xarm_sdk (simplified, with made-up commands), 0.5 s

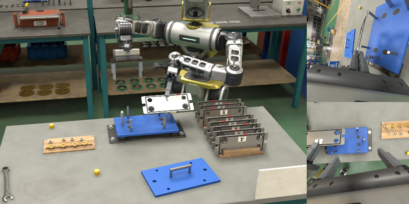R 608 -74 265, 22 17 -96, 74 -67 5, 110. L 527 85 175, 83 23 -50, -42 -33 -85, 3. Base. Camera 2045 847 1002, -78 -43 -45, -48 88 1
right.set_servo_cartesian([608.3, -74.3, 264.8, 176.9, -15.8, 48.9])
right.set_gripper_position(850)
left.set_servo_cartesian([527.3, 85.1, 174.8, -120.6, -10.5, -68.4])
left.set_gripper_position(25)
base.move(0.0, 0.0, 0.0)

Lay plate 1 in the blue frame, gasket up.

right.set_servo_cartesian([608.1, -74.3, 264.8, 176.9, -15.9, 48.9])
left.set_servo_cartesian([564.0, 2.2, 144.6, -102.8, -4.7, -71.1])
left.set_gripper_position(0)
base.move(-0.2, 0.0, 0.0)
